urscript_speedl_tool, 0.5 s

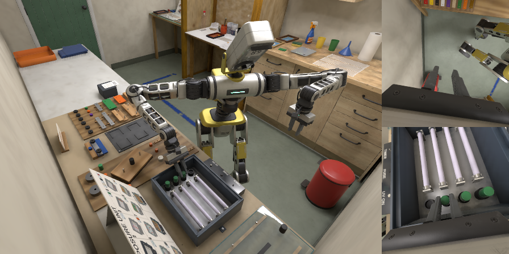R -27 836 666, 36 82 -45, -79 0 -62, 19. L 512 685 810, 0 100 0, -52 0 85, 32. Base. Camera 888, 1 64 77, 100 -1 0

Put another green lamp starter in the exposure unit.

speedl(in_tool([0.000, 0.000, 0.000, 0.00, 0.01, 0.00]), a=5) # right
rq_move(184) # right
speedl(in_tool([0.000, 0.000, 0.000, 0.00, 0.00, 0.00]), a=5) # left
rq_move(180) # left
set_base([0.000, 0.000, 0.000])
